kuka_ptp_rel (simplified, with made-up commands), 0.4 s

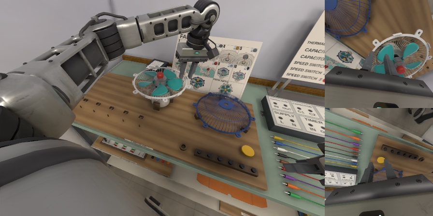R joints 59 62 -57 131 -103 87 20, 375 -191 153, 22 20 -95, -69 72 -1, 30. L joints 91 29 -82 73 -96 105 -92, 535 196 200, -3 12 -99, -72 69 11, 30. Torso joints 424. Base. Head 32 47. Camera 108 43 477, 58 36 -73, 53 -85 0

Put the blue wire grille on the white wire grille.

R: PTP_REL {A1 -3.28, A2 -15.23, A3 -5.50, A4 -13.29, A5 -14.67, A6 -7.75, A7 1.68}
L: PTP_REL {A1 -1.16, A2 -11.07, A3 -1.74, A4 -10.21, A5 -3.13, A6 0.00, A7 30.45}
